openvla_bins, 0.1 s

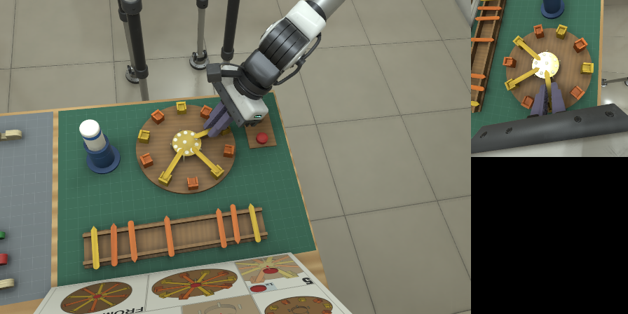R -47 -59 750, -56 56 60, -48 -82 32, 9. Camera 694, 12 -43 -90

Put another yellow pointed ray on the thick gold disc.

128 129 131 128 128 128 15
